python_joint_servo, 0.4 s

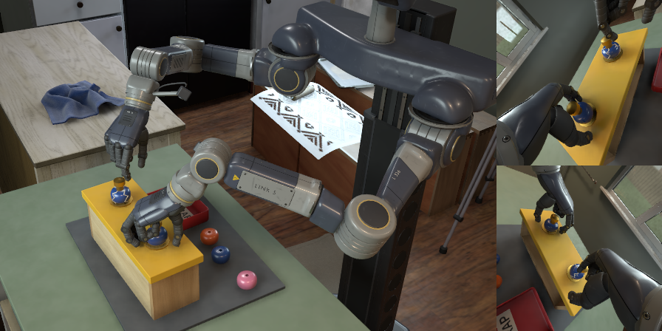R joints 61 89 -72 95 85 -71 8, 532 -243 200, 1 1 -100, 90 43 1, 27, tips 15 17 124, 17 74 125, 6 43 74, -10 40 66, -21 39 59. L joints 8 82 -69 65 67 -68 10, 601 -59 152, 0 -1 -100, -73 69 -1, 65, tips 15 -6 124, 24 -87 125, 6 -85 124, -9 -40 61, -21 -39 55. Torso joints 524. Base. Camera 1108 768 957, -56 -62 -54, -75 66 3
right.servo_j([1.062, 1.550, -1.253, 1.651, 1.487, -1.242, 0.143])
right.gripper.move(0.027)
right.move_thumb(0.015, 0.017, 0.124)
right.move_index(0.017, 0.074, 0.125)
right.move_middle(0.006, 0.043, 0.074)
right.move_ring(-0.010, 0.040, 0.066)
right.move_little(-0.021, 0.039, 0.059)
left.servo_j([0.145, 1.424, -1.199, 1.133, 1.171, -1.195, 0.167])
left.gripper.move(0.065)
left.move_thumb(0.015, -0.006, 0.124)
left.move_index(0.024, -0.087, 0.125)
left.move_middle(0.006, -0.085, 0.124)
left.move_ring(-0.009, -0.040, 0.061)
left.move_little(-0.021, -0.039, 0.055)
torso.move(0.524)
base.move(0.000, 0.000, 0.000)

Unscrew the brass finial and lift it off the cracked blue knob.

right.servo_j([1.007, 1.559, -1.262, 1.541, 1.456, -1.242, 0.149])
right.gripper.move(0.028)
right.move_index(0.014, 0.078, 0.125)
right.move_middle(0.006, 0.043, 0.073)
right.move_ring(-0.010, 0.040, 0.065)
right.move_little(-0.022, 0.039, 0.059)
left.servo_j([0.151, 1.399, -1.213, 1.133, 1.158, -1.174, 0.162])
left.gripper.move(0.063)
left.move_thumb(0.015, -0.008, 0.125)
left.move_index(0.024, -0.086, 0.126)
left.move_middle(0.006, -0.087, 0.125)
left.move_ring(-0.010, -0.040, 0.062)
left.move_little(-0.021, -0.040, 0.056)
torso.move(0.523)
